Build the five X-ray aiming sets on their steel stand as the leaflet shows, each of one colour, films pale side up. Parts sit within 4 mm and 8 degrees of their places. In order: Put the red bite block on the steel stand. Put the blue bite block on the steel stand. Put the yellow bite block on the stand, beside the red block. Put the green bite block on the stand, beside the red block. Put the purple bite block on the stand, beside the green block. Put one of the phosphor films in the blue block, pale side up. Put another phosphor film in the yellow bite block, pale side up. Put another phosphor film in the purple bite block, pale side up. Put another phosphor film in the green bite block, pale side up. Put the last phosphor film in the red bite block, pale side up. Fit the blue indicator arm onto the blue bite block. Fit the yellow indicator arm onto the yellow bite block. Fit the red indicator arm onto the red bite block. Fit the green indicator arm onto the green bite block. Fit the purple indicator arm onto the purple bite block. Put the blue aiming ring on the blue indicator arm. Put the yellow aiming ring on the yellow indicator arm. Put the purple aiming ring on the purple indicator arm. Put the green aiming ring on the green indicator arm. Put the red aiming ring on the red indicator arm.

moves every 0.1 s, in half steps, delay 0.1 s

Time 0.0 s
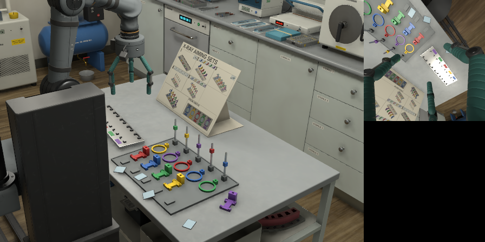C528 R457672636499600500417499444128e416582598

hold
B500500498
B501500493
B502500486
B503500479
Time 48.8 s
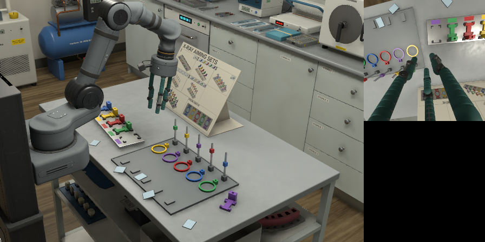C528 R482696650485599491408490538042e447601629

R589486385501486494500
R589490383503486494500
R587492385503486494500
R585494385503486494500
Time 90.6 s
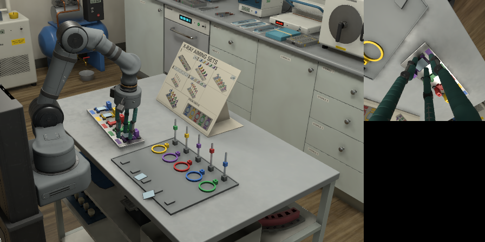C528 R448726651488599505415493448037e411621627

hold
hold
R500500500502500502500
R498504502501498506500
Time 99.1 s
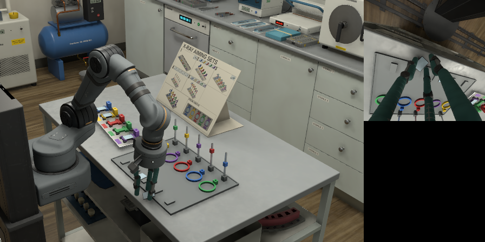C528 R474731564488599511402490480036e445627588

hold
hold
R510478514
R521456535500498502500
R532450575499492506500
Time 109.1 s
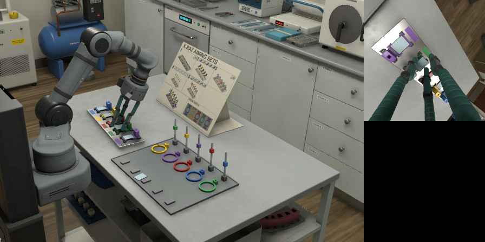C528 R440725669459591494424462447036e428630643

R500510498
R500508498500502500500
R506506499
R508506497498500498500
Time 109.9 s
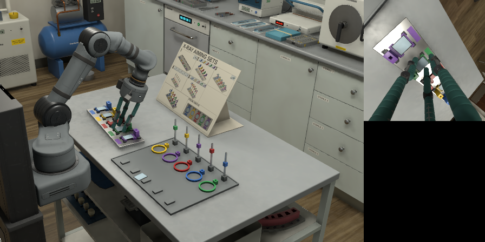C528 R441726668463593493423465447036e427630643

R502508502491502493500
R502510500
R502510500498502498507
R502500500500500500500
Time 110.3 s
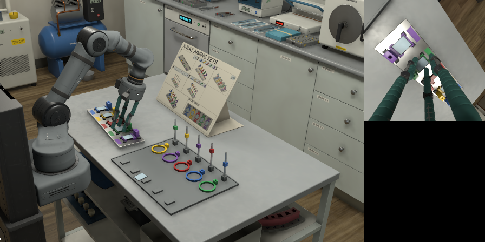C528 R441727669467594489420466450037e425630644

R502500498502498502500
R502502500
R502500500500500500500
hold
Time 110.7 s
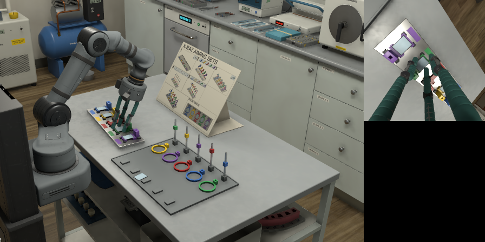C528 R441727668466593489421465449037e425630644

hold
R500492500507500505500
R498486502511500510500
R498488500507500507500
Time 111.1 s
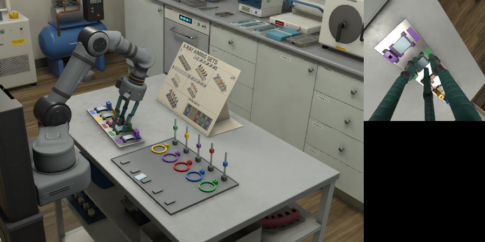C528 R441725669463593493422465448037e426630643

hold
hold
hold
R500500500
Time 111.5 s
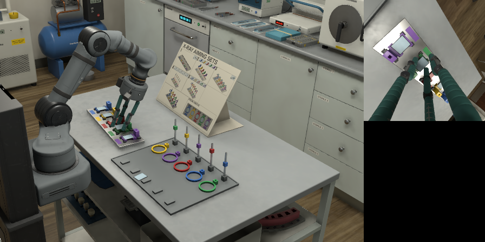C528 R440725669462592494423464447037e427629642

R498502500
R496506499500502500500
R498508500498504502500
R500508500
R502508500500502500500
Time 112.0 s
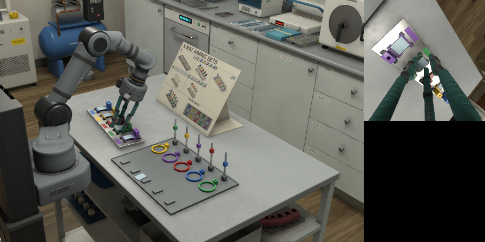C528 R440726669461592493422463449037e427630643

R506506499
R508506497500500498500
R508506499499496494500
R506508499495494489500
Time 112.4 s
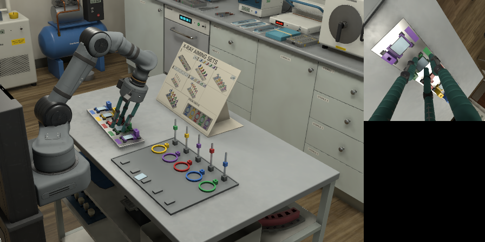C528 R440726668461592494422463450037e428630643

R502506500492496489500
R502506502491500491500
R502506502493502495500
R502508502494502497500
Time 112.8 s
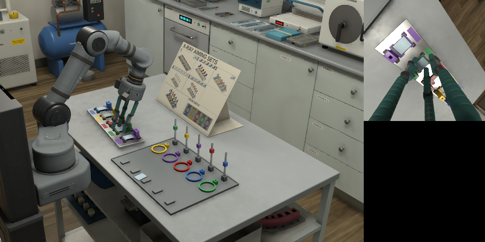C528 R441727668468594488420467450037e424630644

hold
R502502500502500500500
R502502500504498503500
hold
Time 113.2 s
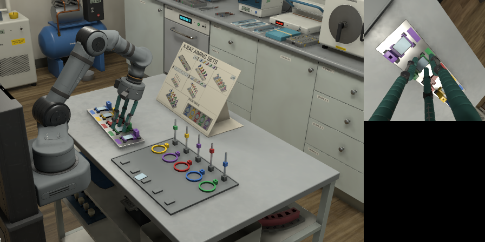C528 R441727668468594487420466451037e424630645

R502502500500500500500
hold
hold
R502502500502500500511
R502504498
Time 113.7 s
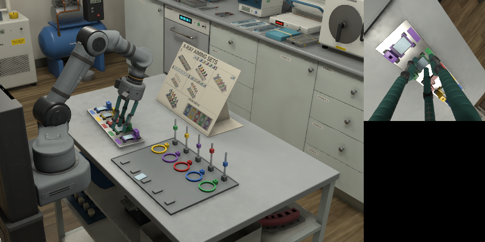C528 R441727668468594487420466450037e425630645

hold
hold
R500494502
R510472503
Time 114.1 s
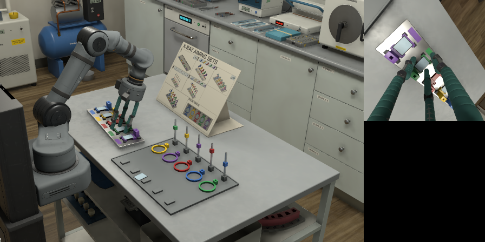C528 R441727668468594488420466450048e425630644

R526450502500498498500
R557440482503496494500
R585442457506494489503
R597458427508494483500
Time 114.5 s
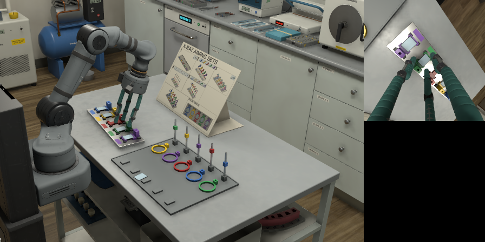C528 R450716666471595489420470448048e427626640

R593478402509492481500
R579490384511490479500
R566498378511490477500
R551504370511490477500
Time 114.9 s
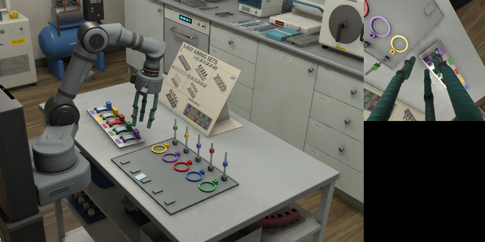C528 R469712644486599497420487441051e426620626

R537508366509490477500
R525514364509490479500
R512520370509492481500
R502520411506496489500e488500474
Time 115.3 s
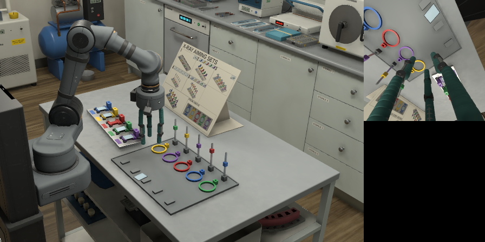C528 R476715615502600506424506435051e421616615

R499516451501498494500
R498514473499498496500
R497516475
R498516473500498498500
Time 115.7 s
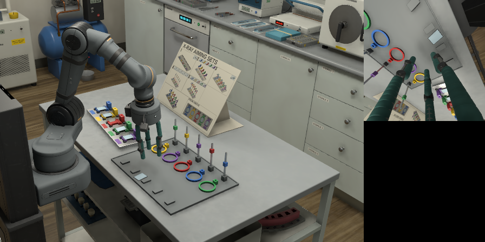C528 R476718605508599509426512434051e421617612

R497514477501498496500e496512485
R497516477e484526473
R497528479500498498500e492528471
R498538484
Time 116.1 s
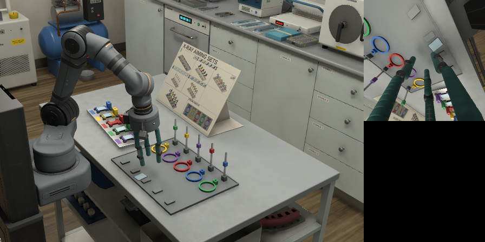C528 R475722599509599510427514433051e420621607

R503530492500500498500
hold
hold
hold
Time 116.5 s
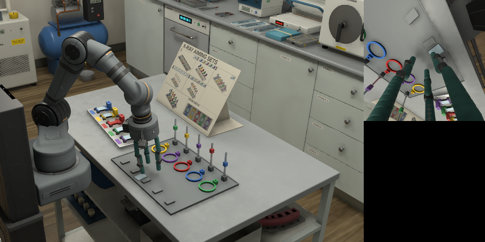C528 R475727598510599511428515433051e421622605

R499508504498502500500
R497514506
R497514504498500500500
R500512500
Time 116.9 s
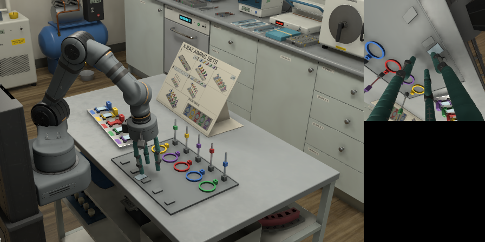C528 R475729599510599510427514433051e421623606

R500510500
R502504500
R507502505
R515502510
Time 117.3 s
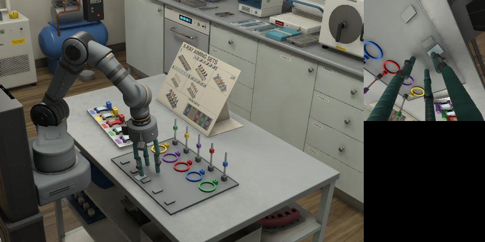C528 R475730599510599509427514433051e422623606

R518502513
R520502515
R520502515
R520502517
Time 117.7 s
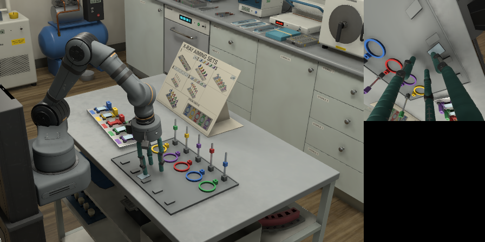C528 R479730601510599509427513433051e425624607

R519502521
R514500526
R509494520
R500488502500500500500
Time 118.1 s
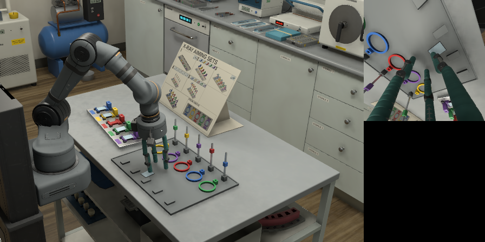C528 R482730605510599509427513433051e427625609

R479482477495500505500
R459484460490500511500
R456494457488500512500
R461506462488500512500
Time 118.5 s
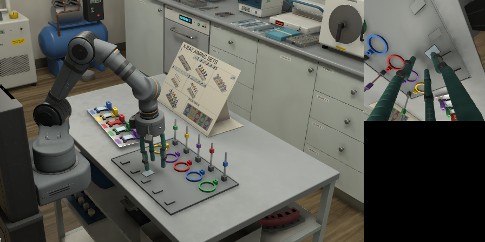C528 R477727601505600504427507432051e424623609

R475508476493502509500
hold
R498500498
hold
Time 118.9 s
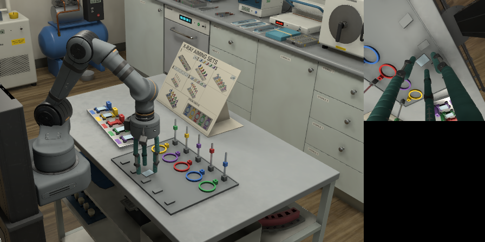C528 R473728596500600500426500433051e424623608

hold
R498504498
R497508495
R495510495500502500500
R495508495
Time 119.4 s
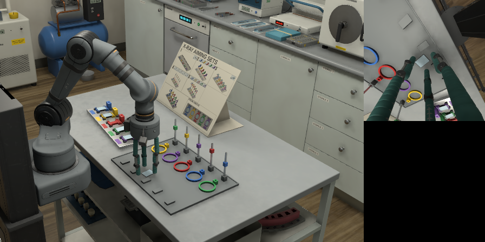C528 R472729596500600500426500433051e425623608

R497508495500502500500
R500510498
R502510500
R500508502
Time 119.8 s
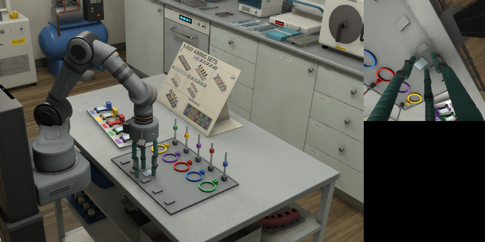C528 R472731595500600500425500434051e425624607

R498506502
R500506500
R500506498
R500500500
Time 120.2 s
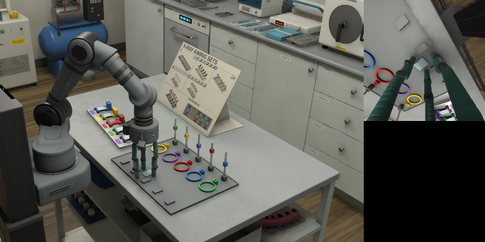C528 R472732595500600500425500434051e426624607

hold
hold
hold
hold
hold
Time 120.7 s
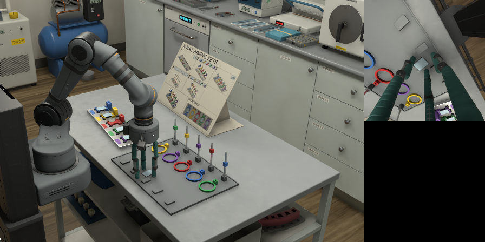C528 R472732595500600500425500434051e426624607

R500500498500500500484
hold
hold
hold
hold
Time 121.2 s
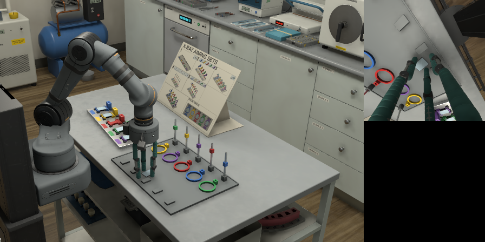C528 R472732595500600500425500434038e426624607

hold
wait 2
R506478515
R511456538500502502500
R513452577500504502500
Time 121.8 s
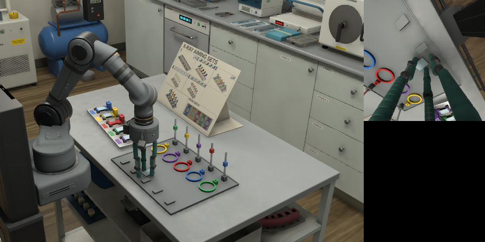C528 R473729597500600500425500434037e424622610

R515460611502506502500
R505466632503508505500
R491470638503508505500
R474474638506508503500
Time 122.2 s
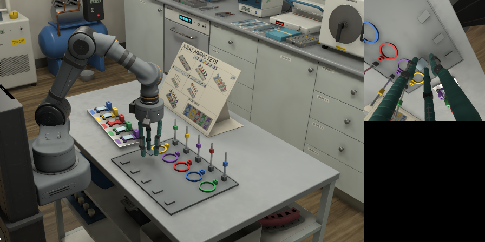C528 R475721618498600500422498437037e423622617

R463476636506508503500
R449478630505508505500
R437482628505508505500
R425486619506510503500e457506532
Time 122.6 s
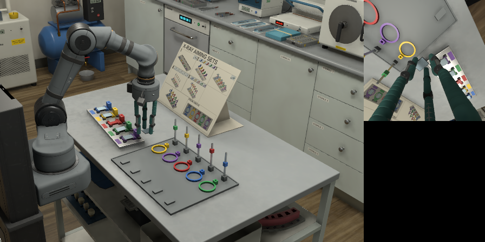C528 R467715647495600502419497442037e418622627

R411490613506508503500e451508529
R399498603506508503500
R396508590506508503500
R399526571505506505500
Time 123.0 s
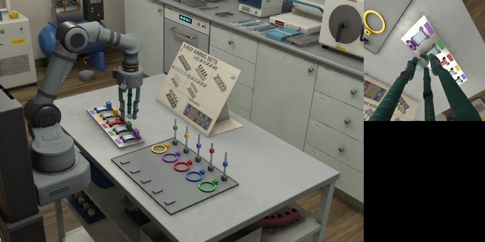C528 R448713672493600505415497448037e408623634

R412542550
R447550529
R480546511
R498528502
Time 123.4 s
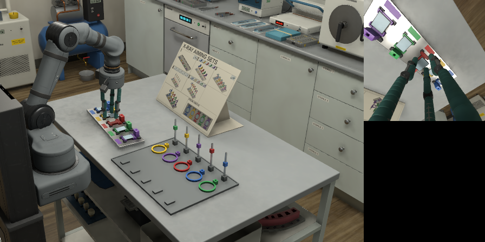C528 R430721683492599506414496450037e401625638

R500510498502502500500
hold
hold
hold
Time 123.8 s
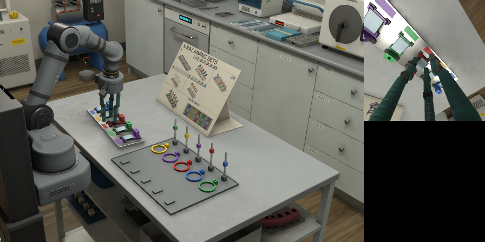C528 R429725684492599507413496451037e401625638

R500502500500500502500
R500504498497500504500
R500506498497500504500
R502508498
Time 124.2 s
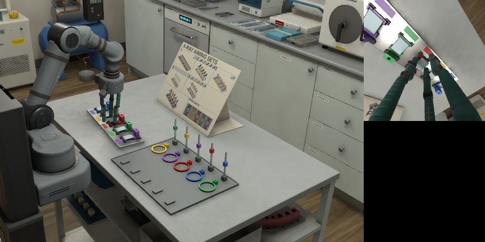C528 R429726683490599506413494451037e402626639

R502508498
R507506497500502500500
R508502497500500500500
R504502499499496496500
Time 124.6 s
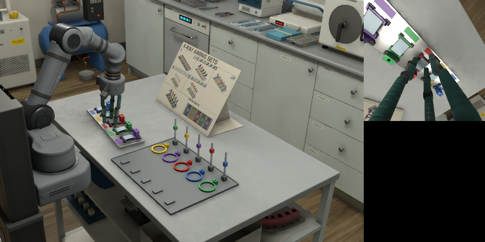C528 R430727683490599506413494451037e403626639

R502502500495494491500
R502504502491498491500
R502504502491502491500
R502504502493502493500
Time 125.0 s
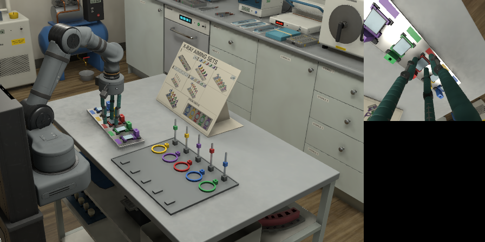C528 R430728683495600501414496450037e401627641

R502502500497502495500
R502502500
hold
hold
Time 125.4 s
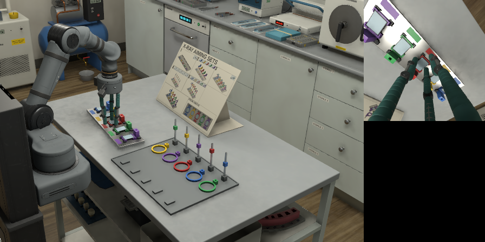C528 R430728683498600499413497451037e401627642

R502500500500500500511
hold
hold
hold
